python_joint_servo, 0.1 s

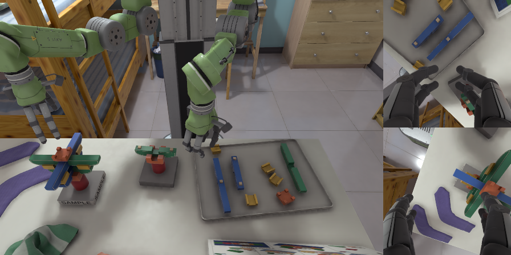R joints 35 -6 86 34 118 150 60, 448 -456 226, 0 1 -100, 92 39 0, 126, tips 18 -74 147, 18 74 147, -18 74 147, -18 -74 147. L joints -24 1 80 19 136 124 -63, 521 5 153, 0 1 -100, 73 -69 -1, 34, tips 18 25 147, 18 -25 146, -18 -25 147, -18 25 147. Torso joints 725. Base. Camera 1000 -44 688, -73 3 -69, 6 100 -3
right.servo_j([0.615, -0.112, 1.505, 0.591, 2.062, 2.625, 1.048])
right.gripper.move(0.126)
right.move_thumb(0.018, -0.074, 0.147)
right.move_index(0.018, 0.074, 0.147)
right.move_middle(-0.018, 0.074, 0.147)
right.move_ring(-0.018, -0.074, 0.147)
left.servo_j([-0.416, 0.012, 1.392, 0.334, 2.374, 2.170, -1.103])
left.gripper.move(0.034)
left.move_thumb(0.018, 0.025, 0.147)
left.move_index(0.018, -0.025, 0.146)
left.move_middle(-0.018, -0.025, 0.147)
left.move_ring(-0.018, 0.025, 0.147)
torso.move(0.725)
base.move(0.000, 0.000, 0.000)

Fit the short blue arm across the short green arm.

right.servo_j([0.615, -0.111, 1.504, 0.591, 2.063, 2.624, 1.049])
left.servo_j([-0.369, -0.025, 1.409, 0.324, 2.400, 2.121, -1.287])
left.gripper.move(0.033)
left.move_thumb(0.019, 0.025, 0.147)
left.move_index(0.018, -0.025, 0.147)
